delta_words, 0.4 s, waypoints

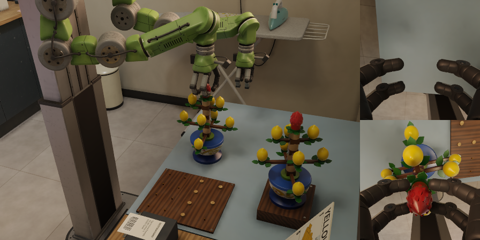R 55 631 1202, -1 100 0, -49 -1 -87, 23, tips 19 -20 131, 18 19 130, -18 20 131, -18 -19 130. L 226 729 1445, 0 100 0, -31 0 -95, 42, tips 18 29 131, 18 -29 131, -18 -29 131, -18 29 131. Base. Camera 899, -3 52 85, 100 5 0

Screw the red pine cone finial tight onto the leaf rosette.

R right 0 ccw 39 close 12t500507500i500493501m500493500r500507501 L right 0 tipright 1 close 1t500499500i500500500m500499500r500500500 B500500500
